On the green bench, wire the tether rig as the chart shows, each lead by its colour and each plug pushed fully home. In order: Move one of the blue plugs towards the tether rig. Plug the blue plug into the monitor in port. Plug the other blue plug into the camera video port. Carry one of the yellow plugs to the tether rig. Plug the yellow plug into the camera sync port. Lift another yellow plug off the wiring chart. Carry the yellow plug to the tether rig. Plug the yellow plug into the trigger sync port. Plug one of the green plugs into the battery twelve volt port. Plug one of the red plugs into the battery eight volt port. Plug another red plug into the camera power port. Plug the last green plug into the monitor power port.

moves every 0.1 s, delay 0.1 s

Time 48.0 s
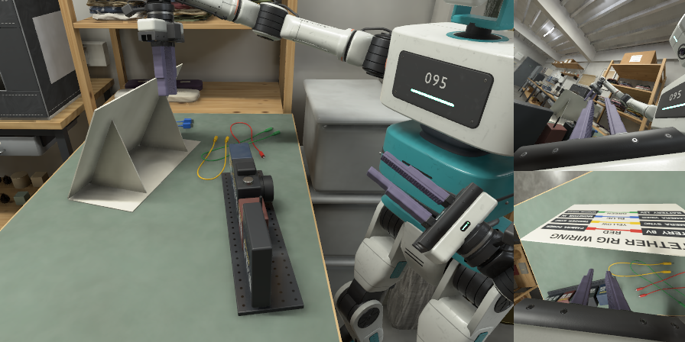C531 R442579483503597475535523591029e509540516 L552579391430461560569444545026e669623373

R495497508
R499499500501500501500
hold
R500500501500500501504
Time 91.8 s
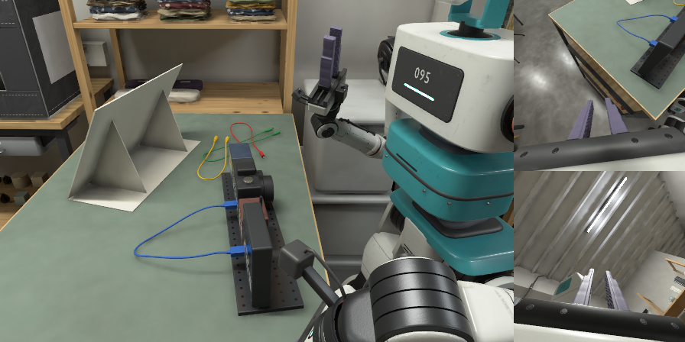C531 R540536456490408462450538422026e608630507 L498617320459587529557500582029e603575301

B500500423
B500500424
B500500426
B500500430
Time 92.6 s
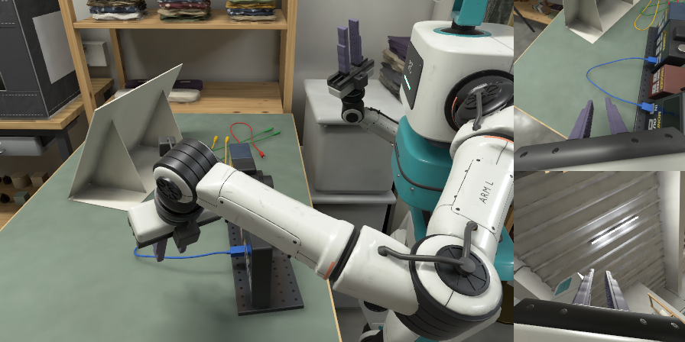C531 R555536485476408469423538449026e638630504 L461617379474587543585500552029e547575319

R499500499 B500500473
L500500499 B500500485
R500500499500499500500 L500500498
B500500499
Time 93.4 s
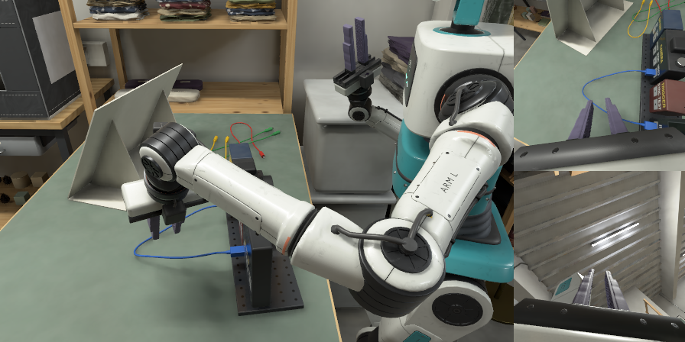C531 R559536489473408471419538455026e644630502 L457617391477587545589500545029e537575325

B500500494
B500500493
B500500492
B500500491
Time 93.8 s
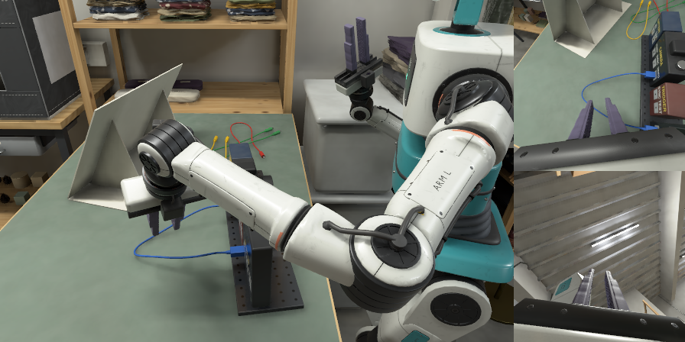C531 R560536491473408471418538456026e645630501 L456617394478587545590500544029e535575327

B500500490
B500500490
B500500489
B500500488
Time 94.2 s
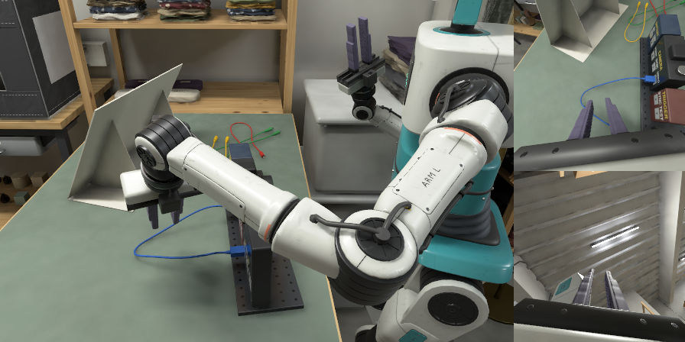C531 R561536492472408472417538459026e647630500 L455617399480587546591500541029e532575329

B500500487
B500500487
B500500486
B500500485
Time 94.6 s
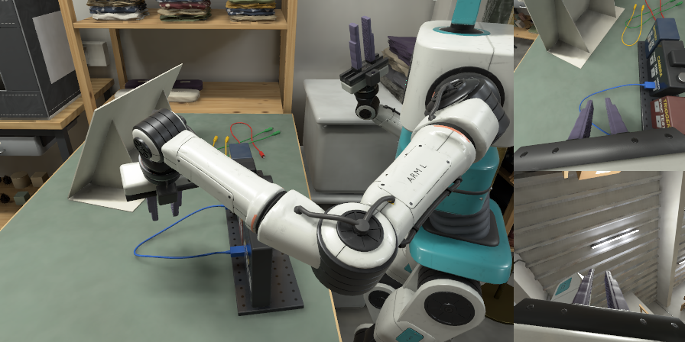C531 R564536494471408473416538462026e650630499 L454617405482587547593500537029e528575333

B500500484
B500500484
B500500484
B500500484
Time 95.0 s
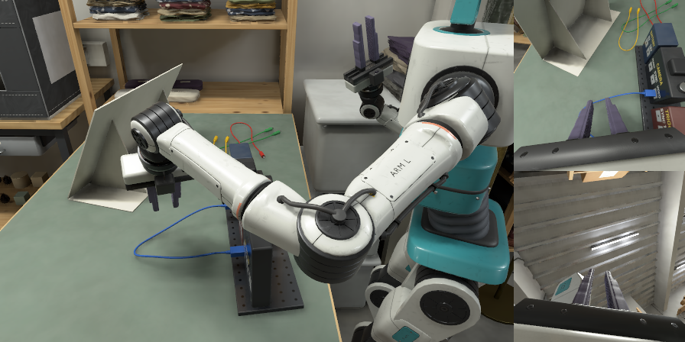C531 R567536497470408475414538466026e653630497 L452617413484587547595500533029e523575337

B500500483
B500500483
B500500482
B500500482
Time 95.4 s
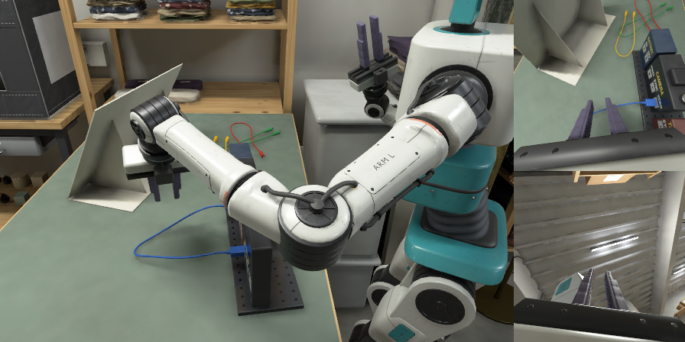C531 R570536499468408476412538471026e656630495 L451617422486587548596500528029e518575342

B500500482
B500500482
B500500482
B500500483
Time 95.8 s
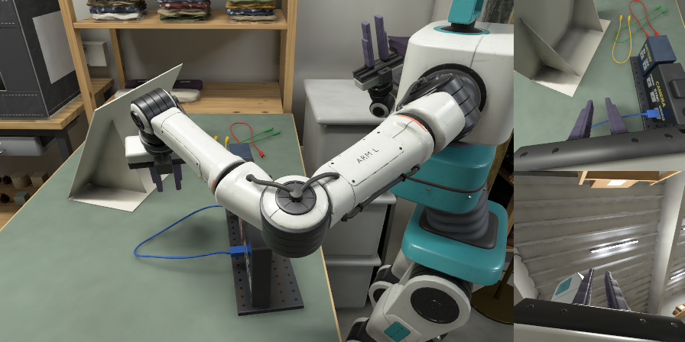C531 R573536502467408478411538476026e659630493 L451617431489587549598500522029e513575348

B500500483
B500500483
B500500483
B500500483
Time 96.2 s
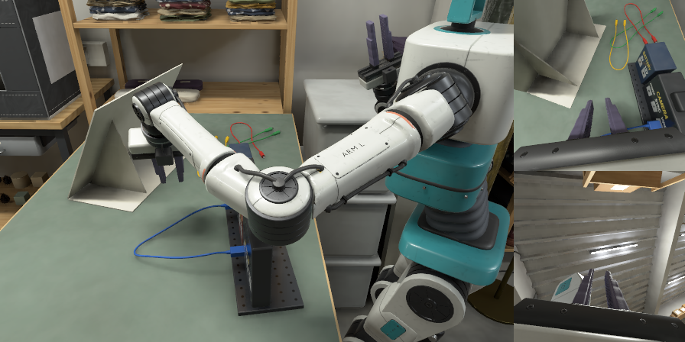C531 R577536504466408480409538480026e662630491 L451617440492587549599500517029e508575353

B500500483
B500500484
B500500484
B500500485
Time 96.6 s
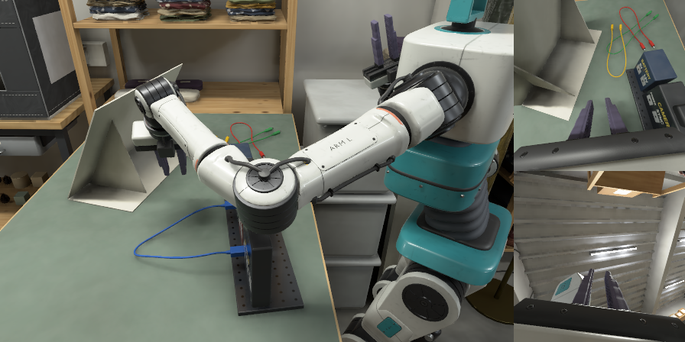C531 R580536506465408482409538485026e665630488 L451617448494587550599500512029e504575359

B500500486
B500500486
B500500487
B500500488
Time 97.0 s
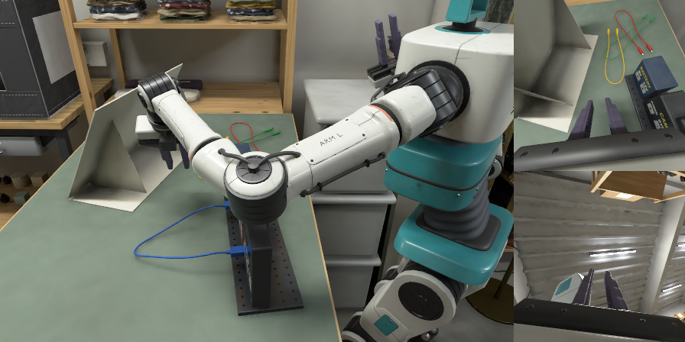C531 R584536507464408483408538489026e667630486 L452617455496587550600500508029e501575364

B500500489
B500500489
B500500490
B500500491
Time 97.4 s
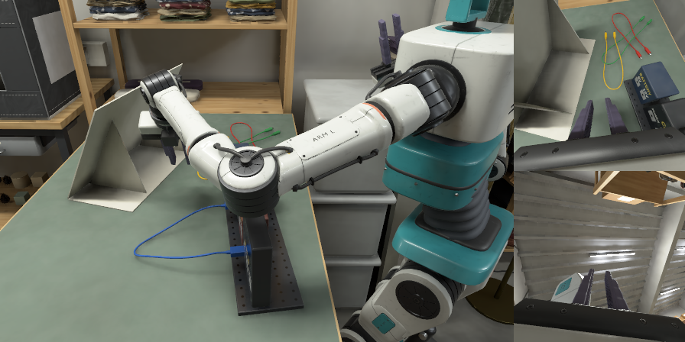C531 R586536509464408485408538492026e669630484 L453617461498587550600500504029e498575368

B500500492
B500500493
B500500494
B500500494
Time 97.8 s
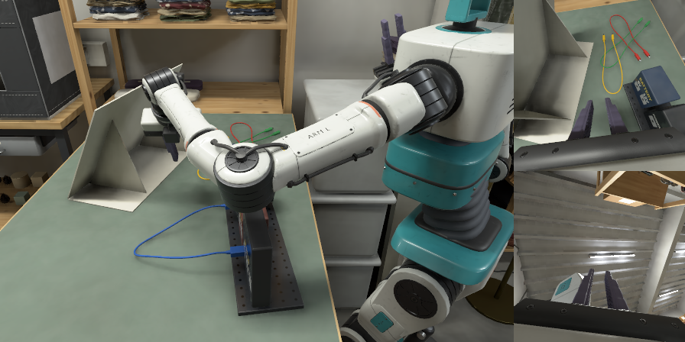C531 R588536509463408485408538494026e670630483 L453617465499587550600500502029e497575371

B500500495
B500500497
B500500498
hold
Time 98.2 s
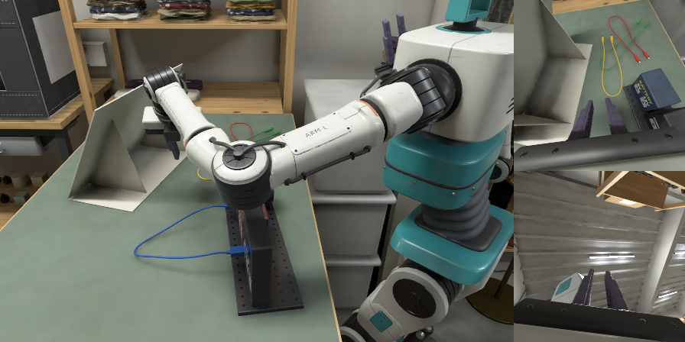C531 R589536510463408486407538495026e670630482 L454617467500587550600500501029e496575373

B500500495
B500500481
B500500463
L501500502 B500500449
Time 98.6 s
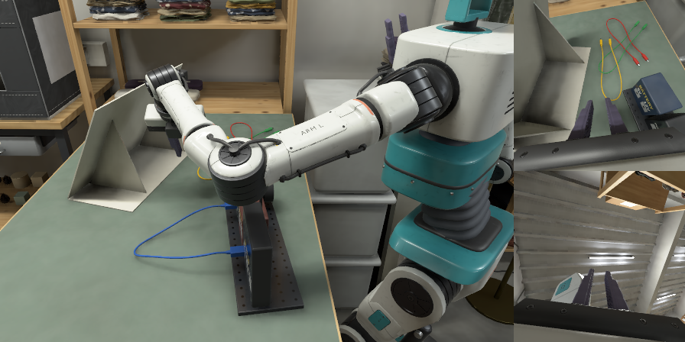C531 R592536510463408487407538499026e672630481 L455617473502586550600500497029e494575376

R501500501 B500500445
B500500451
B500500465
B500500484
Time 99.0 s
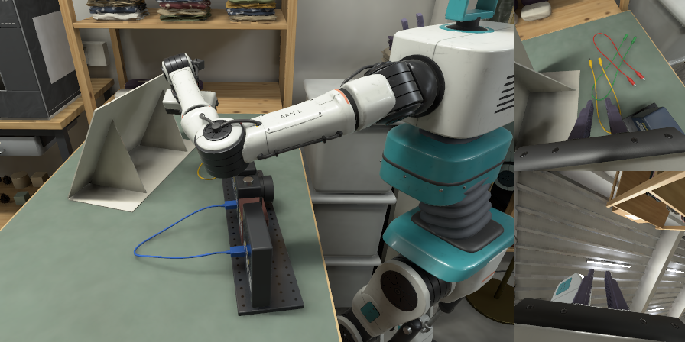C531 R604536514461408493408538513026e678630472 L463617498510587549598500481029e486575396

R499500499 L499499498
hold
hold
hold
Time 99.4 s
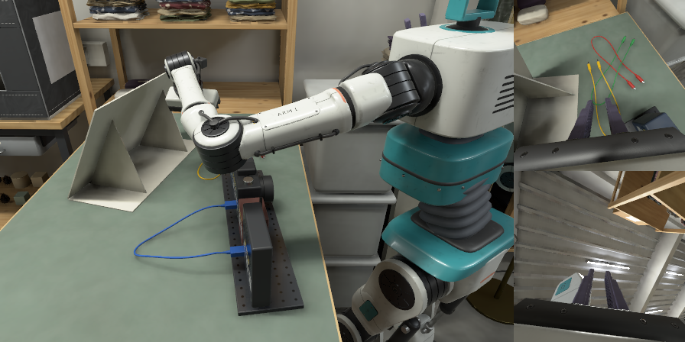C531 R604536514461408494409538515026e679630470 L463616500510587549598500480029e485574399

L507504522502498500500
L513508543503496500500
L516509552504495499500
L515508552505495500500
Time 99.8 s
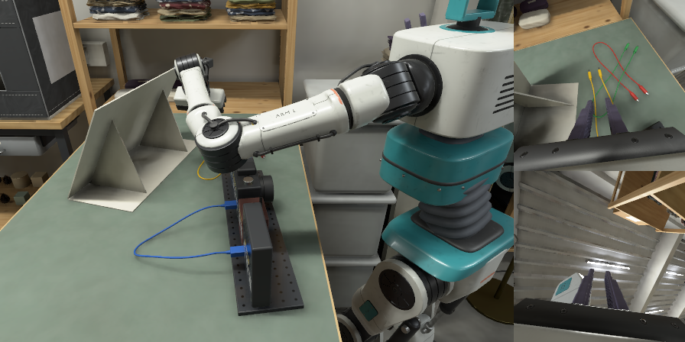C531 R604536514461408494408538515026e679630470 L467619512509585552599500484029e485578406

L515508551505495500500
L515510549504495500500
L511517541503497500500
L507521530502498500500
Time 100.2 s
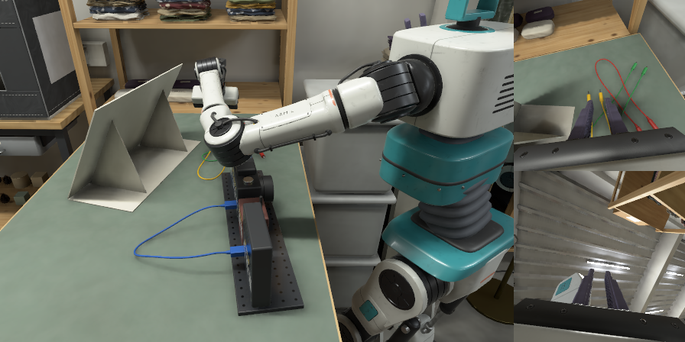C531 R604536514461408494408538515026e679630470 L474623533506582557600500490029e487584422

L503516515
hold
hold
L500500500
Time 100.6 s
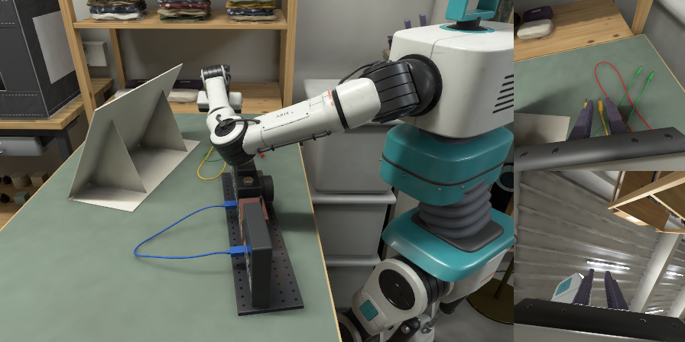C531 R604536514461408494408538515026e679630470 L475628539505581558600500492029e489587428

L500502501
L500514503
L500526504501499500500
L500525503
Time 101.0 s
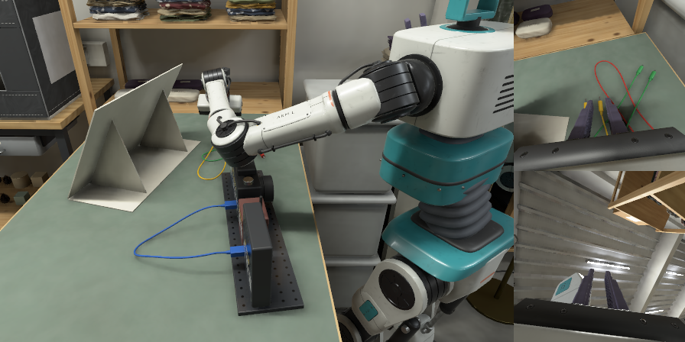C531 R605536514461408494408538515026e679630470 L475633540505581558600500492029e490588428

L500517501
L500508500
L500503500
hold
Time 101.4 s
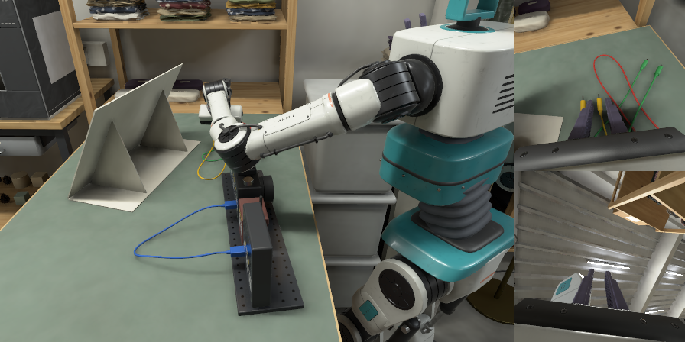C531 R604536514461408494409538515026e679630470 L475639540504581559600500492029e491591428

L500500500500500500471
hold
hold
hold
hold
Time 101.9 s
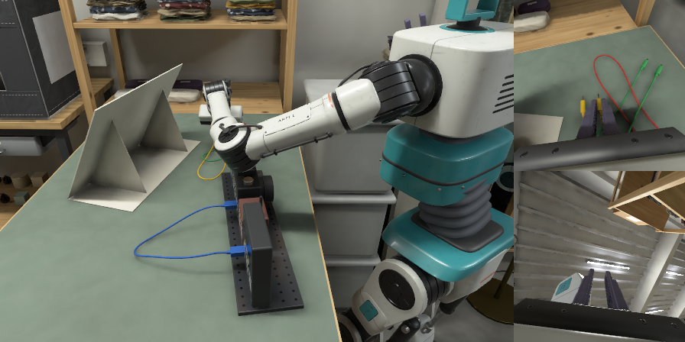C531 R604536514461408494409538515026e679630470 L475639540504581559600500492011e491591428

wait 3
L500484500
L500469498
L499462487499506500500
L499464475499512500500
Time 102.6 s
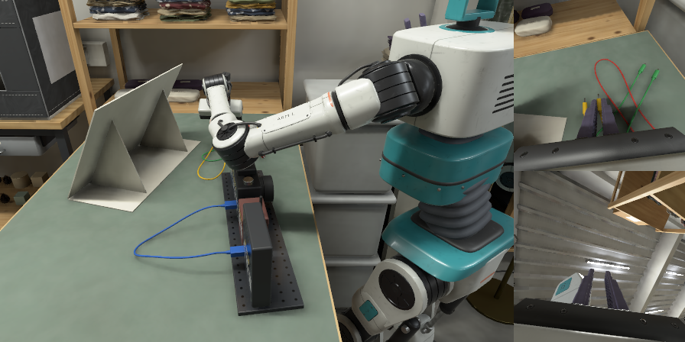C531 R604536514461408494409538515026e679630470 L475632540504581559600500493011e490588428

L498467463500517500500
L498472454500520499500
L498480448500522499500
L497489445500523499500
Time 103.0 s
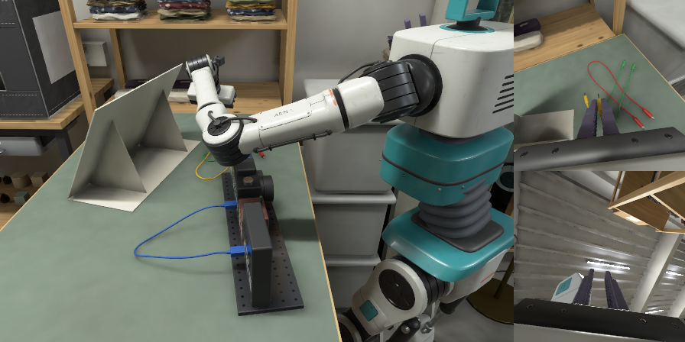C531 R604536514461408494408538515026e679630470 L474618525517581556595501470011e486582418

L497496443499522499500
L497500442499522500500
L497500442500522500500
L496501441499522499500
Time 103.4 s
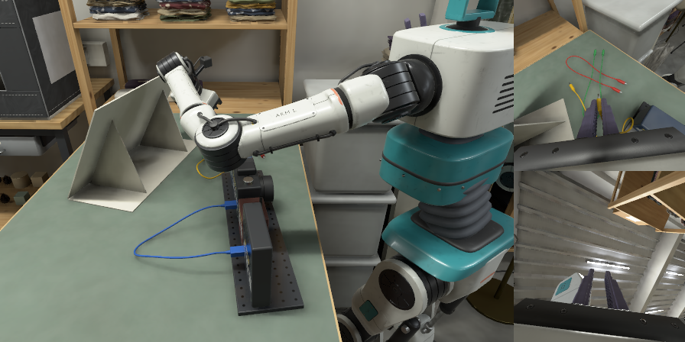C531 R604536514461408494409538515026e679630470 L473615501534581548581501441011e485577404

L495501441499521499500
L496501441499521500500
L496502441499522500500
L495504441499522499500
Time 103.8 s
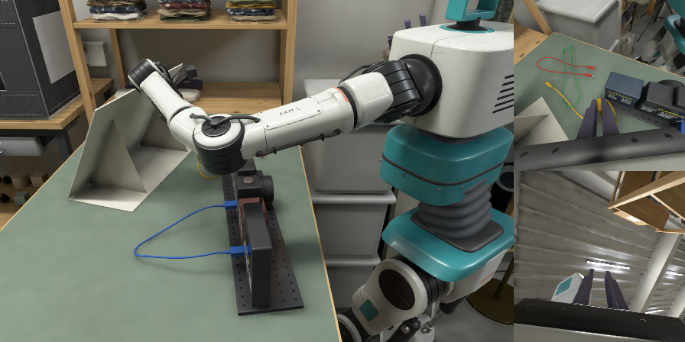C531 R604536514461408494409538515026e679630470 L471615476547581535559501419011e486572395

L495511442499522499500
L496517444499522500500
L500523450500520500500
L504525458500517500500
